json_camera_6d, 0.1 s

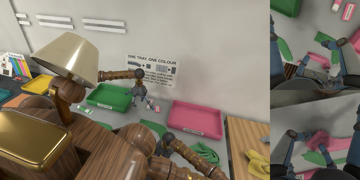R 190 482 1157, -5 67 74, -26 -73 64, 44, tips 0 -32 179, 146 0 157, 0 32 179, -146 0 157. L 32 107 1331, 0 80 59, 65 -46 61, 62, tips 0 41 179, 146 0 158, 0 -41 179, -145 0 158. Base. Camera 1908, -1 -80 -60
{"right": {"position": [0.190, 0.482, 1.157], "rotation": [-0.964, 0.164, -0.211, -0.263, -0.726, 0.636], "gripper": 0.044, "thumb": [0.000, -0.032, 0.179], "index": [0.146, 0.000, 0.157], "middle": [0.000, 0.032, 0.179], "ring": [-0.146, 0.000, 0.157]}, "left": {"position": [0.032, 0.107, 1.331], "rotation": [-0.762, -0.383, 0.522, 0.647, -0.455, 0.611], "gripper": 0.062, "thumb": [0.000, 0.041, 0.179], "index": [0.146, 0.000, 0.158], "middle": [0.000, -0.041, 0.179], "ring": [-0.145, 0.000, 0.158]}, "base": [0.000, 0.000, 0.000]}

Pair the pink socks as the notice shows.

{"right": {"position": [0.189, 0.484, 1.159], "rotation": [-0.964, 0.165, -0.210, -0.263, -0.726, 0.636], "gripper": 0.044, "thumb": [0.000, -0.032, 0.179], "index": [0.145, 0.000, 0.158], "middle": [0.000, 0.032, 0.179], "ring": [-0.146, 0.000, 0.158]}, "left": {"position": [0.032, 0.106, 1.332], "rotation": [-0.762, -0.383, 0.522, 0.647, -0.455, 0.611], "gripper": 0.062, "thumb": [0.000, 0.041, 0.179], "index": [0.146, 0.000, 0.157], "middle": [0.000, -0.041, 0.179], "ring": [-0.146, 0.000, 0.158]}, "base": [0.000, 0.000, 0.000]}
